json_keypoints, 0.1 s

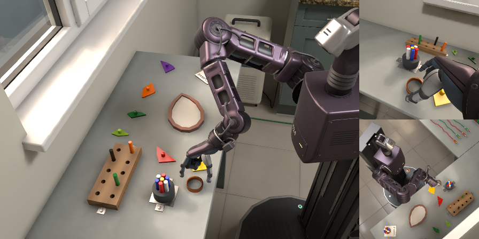R 432 62 45, 16 46 -87, 94 -34 0, 45, tips 13 0 105, 13 79 106, 6 36 63, -8 34 56, -18 33 50. Base. Camera 477 672 874, -1 -72 -70, -100 7 -5
{"arm": {"points": [412.0, 6.9, 149.2, 400.9, 73.2, 44.6, 462.4, 51.3, 44.5], "thumb": [12.7, -0.5, 104.6], "index": [12.7, 78.5, 105.5], "middle": [5.6, 36.3, 62.6], "ring": [-7.9, 33.6, 55.6], "little": [-17.9, 33.0, 50.2]}, "base": [0.0, 0.0, 0.000]}

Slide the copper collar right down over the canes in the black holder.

{"arm": {"points": [411.5, 6.6, 137.7, 400.8, 73.2, 33.3, 461.7, 51.3, 33.1], "thumb": [12.7, -0.4, 104.6], "index": [12.7, 78.2, 105.4], "middle": [5.6, 36.3, 62.7], "ring": [-8.0, 33.5, 55.6], "little": [-17.7, 33.0, 50.2]}, "base": [-0.2, -0.2, 0.000]}
